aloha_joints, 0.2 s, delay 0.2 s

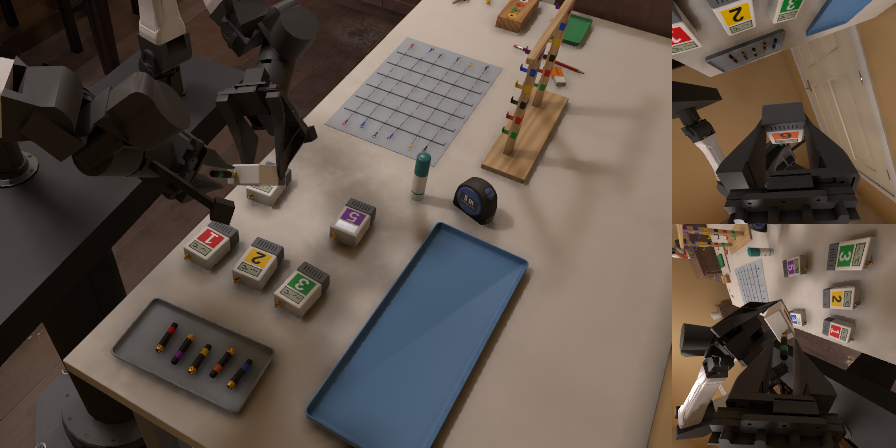R joints 31 1 106 37 51 -118, 387 -11 237, 7 77 -63, -26 -59 -76, 26. L joints 16 -1 132 -11 35 -43, 403 72 181, 25 -92 -29, 94 16 30, 49. Camera 755 -521 811, -25 63 -73, 91 41 4
[0.287, -0.020, 2.312, -0.196, 0.617, -0.759, 0.66, 0.549, 0.012, 1.853, 0.638, 0.898, -2.060, 0.35]

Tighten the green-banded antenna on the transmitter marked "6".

[0.287, -0.020, 2.312, -0.197, 0.617, -0.758, 0.60, 0.548, 0.011, 1.853, 0.640, 0.899, -2.066, 0.11]
